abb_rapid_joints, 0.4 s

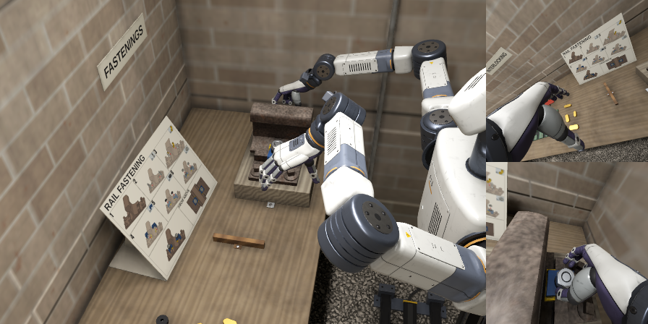R joints 78 100 -93 86 101 -35 19, 457 -650 159, 18 29 -94, 85 -53 0, 52, tips 15 14 124, 24 80 125, 7 81 125, -10 40 66, -22 39 59. L joints 125 10 -91 106 -92 89 -85, 445 -68 399, 0 0 -100, -100 0 0, 96, tips 15 12 123, 21 -106 124, 4 -106 125, -13 -107 122, -28 -104 102. Torso joints 707. Base. Camera 457 796 1223, 8 -74 -66, -100 -6 -6
T_ROB_R: MoveAbsJ [78.2,99.9,-92.8,85.5,101.1,-34.9,19.3], vmax, fine, tool0;
T_ROB_R: g_MoveTo 51.7;
T_ROB_R: Set_thumb [15.0,13.8,124.0];
T_ROB_R: Set_index [24.1,80.5,125.0];
T_ROB_R: Set_middle [6.8,80.6,125.0];
T_ROB_R: Set_ring [-10.0,40.1,65.7];
T_ROB_R: Set_little [-21.6,39.2,59.1];
T_ROB_L: MoveAbsJ [125.2,10.4,-90.7,105.5,-91.9,89.5,-84.9], vmax, fine, tool0;
T_ROB_L: g_MoveTo 96.0;
T_ROB_L: Set_thumb [15.0,12.0,123.1];
T_ROB_L: Set_index [21.1,-105.6,124.2];
T_ROB_L: Set_middle [3.9,-106.2,125.3];
T_ROB_L: Set_ring [-12.6,-106.9,121.5];
T_ROB_L: Set_little [-28.2,-104.4,102.2];
Set_torso [706.8];
Set_base [0.0,0.0,0.0];

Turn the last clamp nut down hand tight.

T_ROB_R: MoveAbsJ [77.9,91.1,-91.0,72.9,105.8,-37.3,13.6], vmax, fine, tool0;
T_ROB_R: g_MoveTo 52.0;
T_ROB_R: Set_thumb [14.8,13.6,124.0];
T_ROB_R: Set_index [24.1,80.6,125.0];
T_ROB_R: Set_middle [6.8,81.1,124.9];
T_ROB_R: Set_ring [-10.1,40.1,65.4];
T_ROB_R: Set_little [-21.4,39.3,59.1];
T_ROB_L: MoveAbsJ [125.3,10.2,-90.7,105.4,-91.9,89.6,-84.8], vmax, fine, tool0;
Set_base [-0.1,0.0,0.0];
